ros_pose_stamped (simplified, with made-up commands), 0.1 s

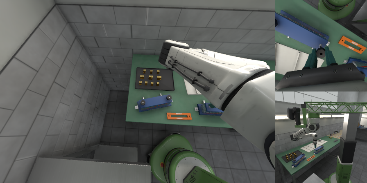R 345 -289 968, 0 0 -100, 3 100 0, 29. Base. Head -37 66. Camera 490 159 1490, 33 -25 -91, -60 -80 0
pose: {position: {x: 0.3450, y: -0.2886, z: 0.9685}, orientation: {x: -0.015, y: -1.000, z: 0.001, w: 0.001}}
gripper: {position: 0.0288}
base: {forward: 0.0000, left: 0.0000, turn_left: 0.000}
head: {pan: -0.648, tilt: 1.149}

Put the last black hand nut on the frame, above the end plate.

pose: {position: {x: 0.3394, y: -0.2881, z: 0.9662}, orientation: {x: -0.015, y: -1.000, z: 0.001, w: 0.002}}
gripper: {position: 0.0198}
